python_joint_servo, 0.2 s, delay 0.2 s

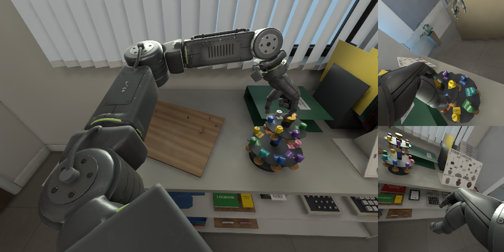R joints 84 93 -78 126 94 -55 24, 423 -300 203, -7 26 -96, 97 25 0, 26, tips 13 13 104, 13 66 106, 5 37 62, -8 34 56, -18 33 50. L joints 101 51 -90 92 114 -64 -27, 545 161 249, -1 -1 -100, -40 91 0, 23, tips 13 -14 105, 13 -64 106, 6 -36 60, -8 -34 52, -18 -33 47. Torso joints 641. Base. Head 49 45. Camera 106 60 554, 46 54 -70, 76 -65 0
right.servo_j([1.470, 1.619, -1.365, 2.205, 1.641, -0.958, 0.420])
right.gripper.move(0.026)
right.move_thumb(0.013, 0.013, 0.104)
right.move_index(0.013, 0.066, 0.106)
right.move_middle(0.005, 0.037, 0.062)
right.move_ring(-0.008, 0.034, 0.056)
right.move_little(-0.018, 0.033, 0.050)
left.servo_j([1.762, 0.884, -1.573, 1.611, 1.983, -1.122, -0.463])
left.gripper.move(0.023)
left.move_thumb(0.013, -0.014, 0.105)
left.move_index(0.013, -0.064, 0.106)
left.move_middle(0.006, -0.036, 0.060)
left.move_ring(-0.008, -0.034, 0.052)
left.move_little(-0.018, -0.033, 0.047)
torso.move(0.641)
base.move(0.000, 0.000, 0.000)
head.move(0.857, 0.780)

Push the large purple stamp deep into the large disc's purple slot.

right.servo_j([1.470, 1.618, -1.364, 2.204, 1.641, -0.960, 0.421])
right.gripper.move(0.025)
right.move_ring(-0.008, 0.034, 0.055)
left.servo_j([1.768, 1.105, -1.557, 1.595, 1.959, -1.176, -0.489])
left.gripper.move(0.022)
left.move_thumb(0.013, -0.015, 0.105)
left.move_index(0.013, -0.063, 0.106)
left.move_middle(0.006, -0.037, 0.062)
left.move_ring(-0.008, -0.034, 0.055)
left.move_little(-0.018, -0.033, 0.048)
head.move(0.855, 0.780)
